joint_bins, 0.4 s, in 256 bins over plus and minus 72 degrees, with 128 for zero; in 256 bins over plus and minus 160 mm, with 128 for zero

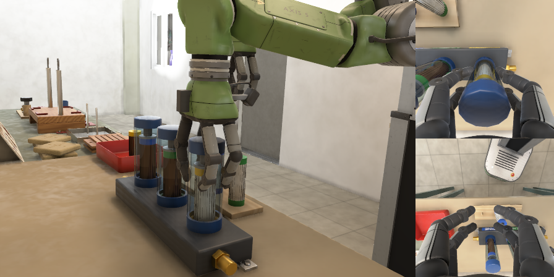R joints -10 -55 96 76 111 159 11, 365 -147 223, 0 0 -100, -34 94 0, 33, tips 18 -24 146, 18 24 146, -18 24 146, -18 -24 147. L joints -3 -17 74 44 45 -127 -24, 500 173 123, 0 0 -100, -30 95 0, 36, tips 20 26 145, 18 -27 145, -18 -26 145, -18 25 145. Torso joints 804. Base. Camera 617 707 300, -21 -95 -21, -98 21 3

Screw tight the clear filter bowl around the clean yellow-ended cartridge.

128 128 128 128 128 128 128 66 128 128 128 128 128 128 128 128 128 128 128 128 128 132 117 139 132 122 50 43 128 128 128 128 128 128 128 128 128 128 128 128 128 128 128 128
